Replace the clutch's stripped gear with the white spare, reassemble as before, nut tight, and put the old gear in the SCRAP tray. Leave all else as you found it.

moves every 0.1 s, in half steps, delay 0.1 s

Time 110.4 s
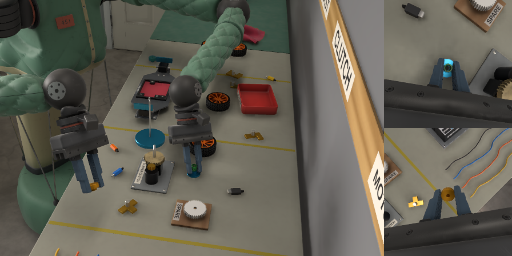C535 R457669424528584453437479425024e318645469 L513701477515584447404500473017e543642627

hold
hold
hold
L499488504
L499478504
L493458505
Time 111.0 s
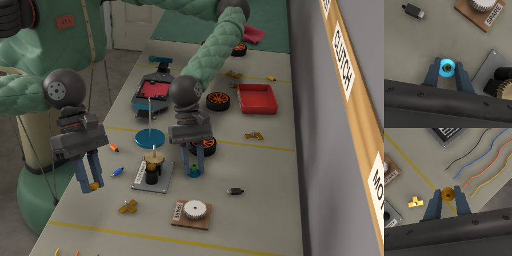C535 R457669424528584453437479425024e318645469 L512700477515584447404500473029e544640627

L485444507
L471430509
L456426514500500500540
L436432517500500500540
L426448521500500500540e484470478
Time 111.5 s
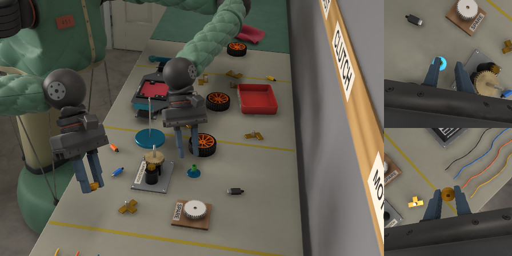C535 R457669424528584453437479425024e318645469 L505685479515584447404500473035e543632626

L418466520500502500527
L424482517
L419496514
L409502513503508506500
L411508511503514508500
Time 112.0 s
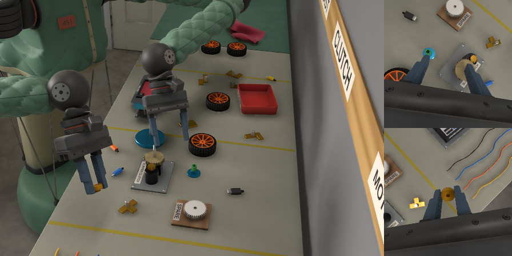C535 R459670424528584453438479425024e318645468 L497680482522582448406503466068e540625623

R489494504 L492492503500504500500 B500500499
L500492502500506502500
L498494500501510504497
hold
R511500502
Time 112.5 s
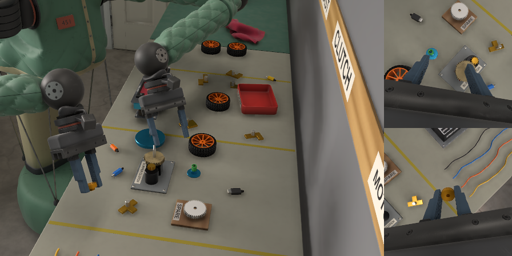C535 R456669424529584453437480425024e318645469 L497679482528581449408508462070e539625622

L486500502499508508505
L488498502
L494494503
L497490505
L497484509
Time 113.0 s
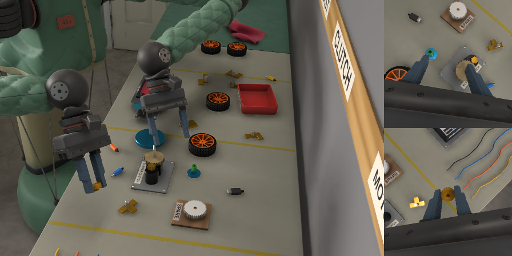C535 R458669424528584453437479425024e319645468 L497679482525582448407506465072e540625624

L494476513499506506500
L485478519499508506500
L467484522501510508500
L448494517502512510500
L442506506502512510500
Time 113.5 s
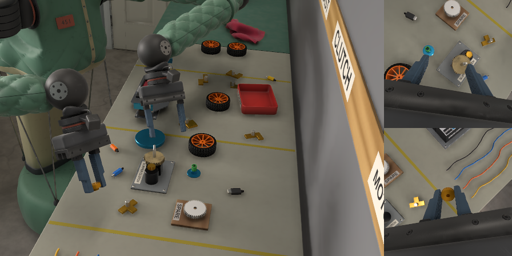C535 R458669424528584453437479425024e319645468 L492674485517583447404501471072e542626626

L451518496501512508500e488522476
L466526490501508506500e488526476
L482526489501504504500
L492522491500502502500
L499512494
